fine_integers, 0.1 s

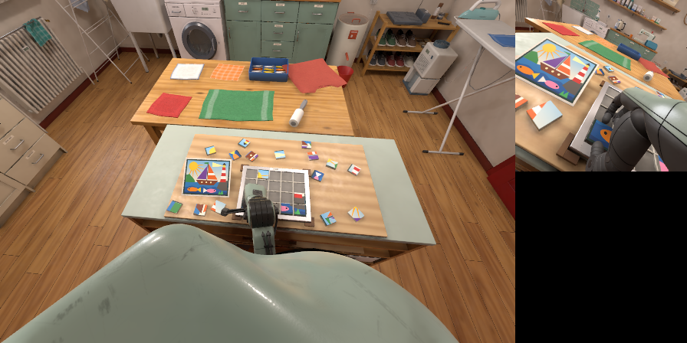R 283 321 32, -12 13 -98, 76 65 -1, 25, tips 23 26 129, 23 85 131, 8 54 76, -13 51 67. Base. Head 46 55. Camera 80 52 757, 39 41 -82, 72 -69 0
28337,32117,3193,-12413,-26996,-1045,2452,2257,2593,12940,2287,8466,13068,790,5444,7553,-1342,5149,6743,0,0,0,8040,9679

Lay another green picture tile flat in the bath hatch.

28338,32122,2985,-12418,-26996,-1058,2320,2257,2493,12940,2287,8566,13068,792,5363,7617,-1337,5066,6796,-24,0,-2,8023,9678
